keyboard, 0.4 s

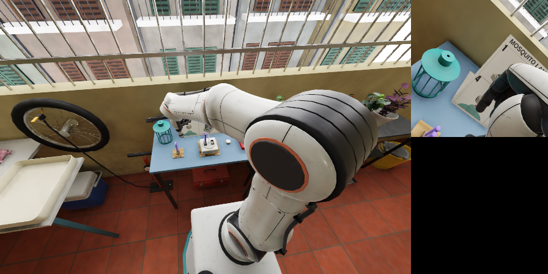R -136 554 536, 7 100 2, -17 -1 99, 28, tips 22 32 177, 22 101 178, 9 62 105, -14 57 94, -30 55 85. Base. Head -9 49. Camera 1615, 0 75 66, 100 0 0

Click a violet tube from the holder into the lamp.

> a35 f18 s30 q1 j3 x1
